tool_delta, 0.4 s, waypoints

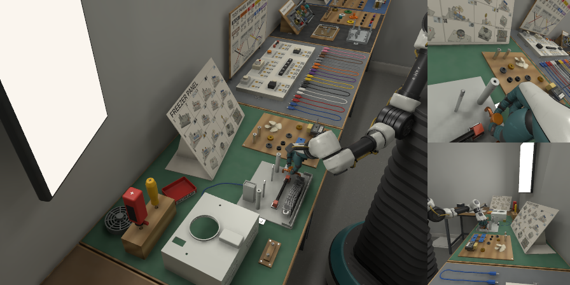R 249 895 908, -15 99 -4, -21 1 98, 6, tips 16 32 124, 16 61 125, 7 45 63, -10 43 56, -22 41 51. Base. Camera 927, -2 64 76, 100 3 0

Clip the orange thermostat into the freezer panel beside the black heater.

R495500518500499500494t504533485i506467484m500500500r500500500l500500500 B500500500
